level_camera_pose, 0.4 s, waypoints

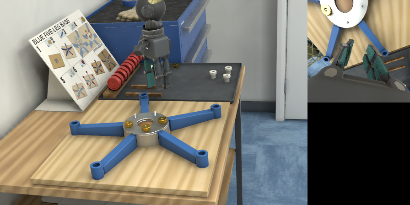R -38 518 1275, 0 100 -1, -56 1 83, 38. Base. Camera 657, -4 42 91, 99 10 0
R491630569500600499444501583038 B500500500

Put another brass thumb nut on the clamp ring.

R490630605500600500469500595038
